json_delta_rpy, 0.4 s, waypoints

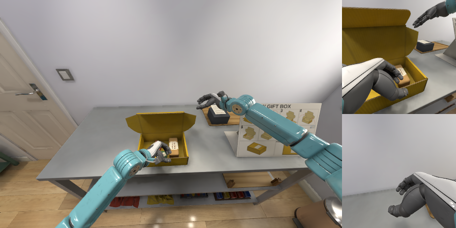R 647 -190 238, 29 75 -60, 94 -33 4, 44, tips 15 17 125, 21 76 125, 4 76 125. L 423 -9 100, 0 -62 -78, -100 0 0, 26, tips 15 -27 124, 21 -67 125, 4 -67 125. Base. Camera 129 -5 601, 77 -4 -64, -5 -100 0

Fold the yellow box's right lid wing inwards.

{"right": {"position": {"x": -0.2, "y": 1.2, "z": -0.1}, "rotation": {"roll": -0.1, "pitch": 0.0, "yaw": 0.0}, "thumb": {"thumb_x": -0.2, "thumb_y": -0.1, "thumb_z": 0.1}, "index": {"index_x": 0.4, "index_y": -0.4, "index_z": 0.1}, "middle": {"middle_x": -0.5, "middle_y": 0.1, "middle_z": 0.1}}, "left": {"position": {"x": 0.6, "y": -7.1, "z": -29.2}, "rotation": {"roll": 0.4, "pitch": -0.1, "yaw": 0.1}, "thumb": {"thumb_x": 0.4, "thumb_y": 0.0, "thumb_z": -0.3}, "index": {"index_x": 0.5, "index_y": 0.3, "index_z": 0.0}, "middle": {"middle_x": 0.4, "middle_y": 0.0, "middle_z": -0.1}}, "base": {"forward": 0.0, "left": -0.2, "turn_left": 0.0}}
